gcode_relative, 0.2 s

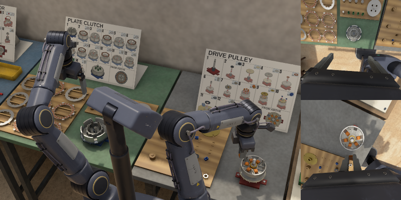R 375 -280 163, -1 1 -100, -90 -44 0, 12. L 323 392 356, 0 0 -100, 0 -100 0, 110. Base. Camera -654 -397 1432, 65 30 -70, 37 -93 -6

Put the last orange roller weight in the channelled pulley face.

T1 G91 G1 X6.3 Y-37.9 Z2.6 A-0.5 B-0.2 C-7.9 S0.0
